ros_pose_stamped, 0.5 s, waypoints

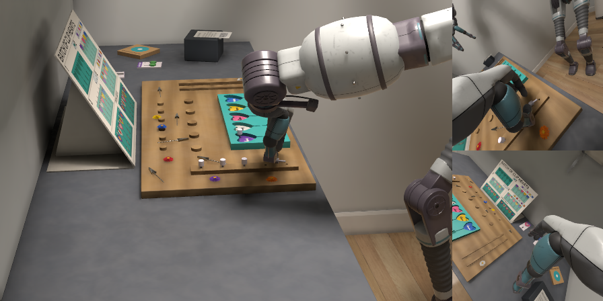R 537 -547 283, 0 0 -100, 100 0 0, 119, tips 21 -14 152, 30 130 154, 6 130 155. L 760 111 45, 3 -12 -99, 67 74 -7, 12, tips 24 -36 133, 26 -81 135, 8 -54 93. Camera 1542 1374 696, -43 -81 -40, -88 47 0
right_pose: {position: {x: 0.5371, y: -0.5465, z: 0.2830}, orientation: {x: 0.707, y: 0.707, z: 0.000, w: 0.000}}
right_gripper: {position: 0.1190}
right_thumb: {thumb_x: 0.0213, thumb_y: -0.0135, thumb_z: 0.1519}
right_index: {index_x: 0.0300, index_y: 0.1296, index_z: 0.1536}
right_middle: {middle_x: 0.0057, middle_y: 0.1302, middle_z: 0.1545}
left_pose: {position: {x: 0.7596, y: 0.1110, z: 0.0450}, orientation: {x: 0.355, y: 0.933, z: -0.052, w: 0.035}}
left_gripper: {position: 0.0115}
left_thumb: {thumb_x: 0.0241, thumb_y: -0.0358, thumb_z: 0.1330}
left_index: {index_x: 0.0263, index_y: -0.0809, index_z: 0.1354}
left_middle: {middle_x: 0.0084, middle_y: -0.0544, middle_z: 0.0928}

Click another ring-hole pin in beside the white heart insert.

right_pose: {position: {x: 0.5375, y: -0.5466, z: 0.2830}, orientation: {x: 0.707, y: 0.707, z: 0.000, w: 0.000}}
left_pose: {position: {x: 0.7587, y: 0.1130, z: 0.0280}, orientation: {x: 0.354, y: 0.933, z: -0.052, w: 0.036}}
left_gripper: {position: 0.0113}
left_thumb: {thumb_x: 0.0243, thumb_y: -0.0361, thumb_z: 0.1333}
left_index: {index_x: 0.0261, index_y: -0.0805, index_z: 0.1352}
left_middle: {middle_x: 0.0084, middle_y: -0.0544, middle_z: 0.0934}
